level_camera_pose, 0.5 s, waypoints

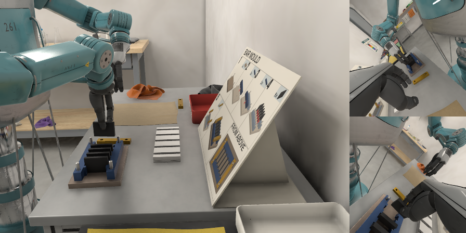R -196 280 747, -2 100 0, -2 0 100, 3, tips 15 37 124, 21 55 125, 3 54 125. L -190 233 955, 0 100 -1, -11 1 99, 36, tips 15 -21 124, 21 -72 125, 4 -73 125. Base. Camera 383, -1 34 94, 100 3 0
R451570437498600500498500600003t500500500i500500500m500500500 L452558489500600499489501599036t500500500i500500500m500500500 B500500500

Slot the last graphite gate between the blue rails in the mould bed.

R449576436497600501497499600000t500516494i500490496m501493496 Lm500501500
